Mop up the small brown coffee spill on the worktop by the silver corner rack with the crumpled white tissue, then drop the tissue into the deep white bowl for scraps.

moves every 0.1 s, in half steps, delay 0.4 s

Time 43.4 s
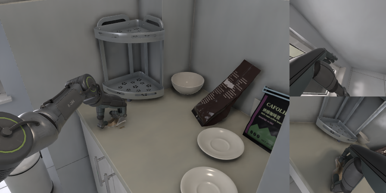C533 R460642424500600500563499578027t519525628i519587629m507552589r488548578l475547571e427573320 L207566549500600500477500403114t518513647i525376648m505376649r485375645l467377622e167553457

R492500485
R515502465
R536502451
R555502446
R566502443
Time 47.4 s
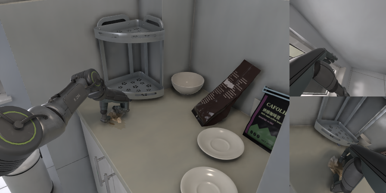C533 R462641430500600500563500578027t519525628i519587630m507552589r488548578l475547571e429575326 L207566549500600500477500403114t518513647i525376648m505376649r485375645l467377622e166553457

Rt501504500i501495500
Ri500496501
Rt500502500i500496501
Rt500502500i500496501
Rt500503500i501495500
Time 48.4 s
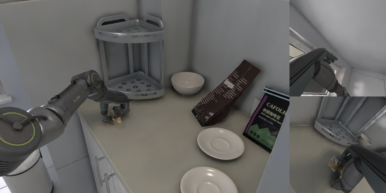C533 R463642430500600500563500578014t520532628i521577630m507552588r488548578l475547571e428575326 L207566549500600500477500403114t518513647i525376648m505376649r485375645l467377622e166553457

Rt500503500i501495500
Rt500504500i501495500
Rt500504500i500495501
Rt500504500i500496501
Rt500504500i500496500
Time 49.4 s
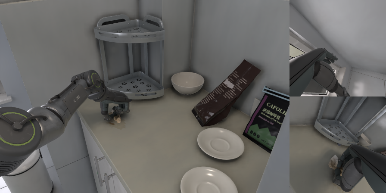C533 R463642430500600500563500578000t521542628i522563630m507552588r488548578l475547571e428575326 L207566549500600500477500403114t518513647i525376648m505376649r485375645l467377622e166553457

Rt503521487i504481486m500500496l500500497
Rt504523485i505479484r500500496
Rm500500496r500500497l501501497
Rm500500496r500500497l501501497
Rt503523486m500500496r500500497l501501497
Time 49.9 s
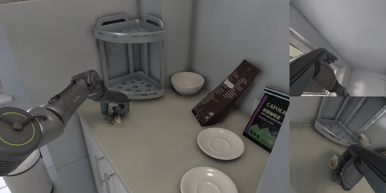C533 R463642430500600500563500578000t521545629i523561630m507552588r488548578l475547570e428575326 L207566549500600500477500403114t518513647i525376648m505376649r485375645l467377622e166553457

Rm500500496r500501497l500500497
Ri505479485m500500496r500501497l500500497
Rr500501497
R499500496m500500497r500501497l500501498
R502500480m500501497l500501498
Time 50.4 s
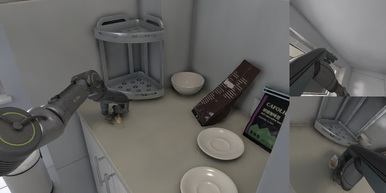C533 R463642430500600500563500578000t521545628i523561629m508552581r488548573l475548565e428575326 L207566549500600500477500403114t518513647i525376648m505376649r485375645l467377622e166553457

R506498460r499501498
R509498444r499501498l500501499
R512498435m500501499r499502499
R512498435
R511496438
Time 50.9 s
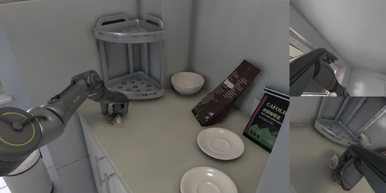C533 R463642430500600500563500578000t521545628i523561629m508552576r489549568l474549562e428575326 L207566549500600500477500403114t518513647i525376648m505376649r485375645l467377622e166553457

R499498456
R484498476
R470498501
R463498518
R465498531
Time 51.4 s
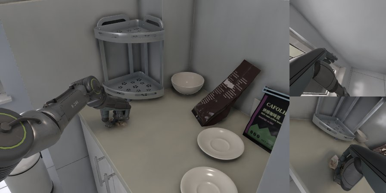C533 R465642418500600500563500578000t521545628i523561630m508554574r488551567l474550561e430568316 L207566549500600500477500403114t518513647i525376648m505376649r485375645l467377622e166553457

R472498535
R490498532
R504498522
R519498506
R530498492
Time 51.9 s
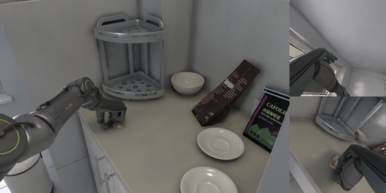C533 R460642418500600500563500578000t521545628i523561630m508554574r488551567l474550561e428570314 L207566549500600500477500403114t518513647i525376648m505376649r485375645l467377622e167553457

R534498477
R534498466
R525498462
R511498464
R493498475
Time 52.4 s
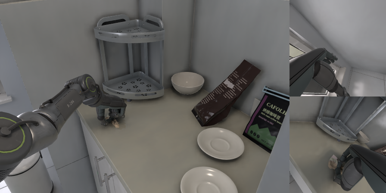C533 R460642422500600500563500578000t521545628i523561630m508554574r488551567l474550561e428572318 L207566549500600500477500403114t518513647i525376648m505376649r485375645l467377622e166553457

R480498490
R469498505
R465500518
R466498529
R472498535
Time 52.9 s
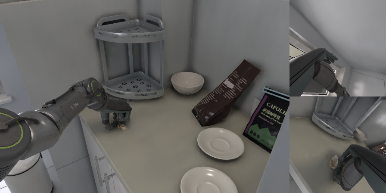C533 R465642416500600500563500578000t521545628i523561630m508554574r488551567l474550561e431566314 L207566549500600500477500403114t518513647i525376648m505376649r485375645l467377622e166553457

R488498532
R503498524
R518498508
R530498492
R534498477
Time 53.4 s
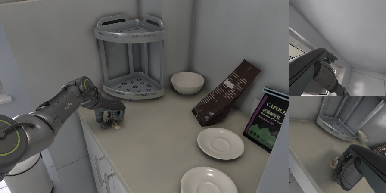C533 R459642420500600500563500578000t521545628i523561630m508554574r488551567l474550561e427571315 L207566549500600500477500403114t518513647i525376648m505376649r485375645l467377622e167553457

R534494466
R525478472
R518456483
R521436492
R532422498
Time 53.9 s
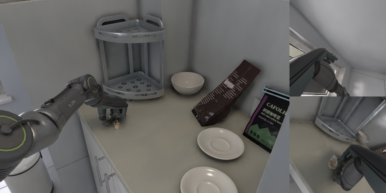C533 R462642421500600500563500578000t521545628i523561630m508554574r488551567l474550561e429571318 L207566549500600500477500403114t518513647i525376648m505376649r485375645l467377622e166553457

R552414502
R565412501
R567418500
R559430500
R540454500
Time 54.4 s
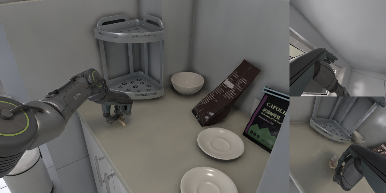C533 R467634418500600500563500578000t521545628i523561630m508554574r488551567l474550561e436560314 L207566549500600500477500403114t518513647i525376648m505376649r485375645l467377622e166553457

R520474498
hold
hold
hold
hold
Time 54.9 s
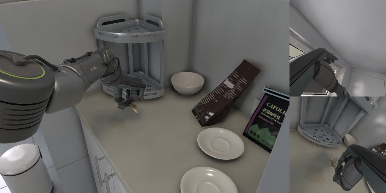C533 R479619418500600500563500578000t521545628i523561630m508554574r488551567l474550561e448542316 L207566549500600500477500403114t518513647i525376648m505376649r485375645l467377622e166553457

hold
hold
R499500497
hold
hold
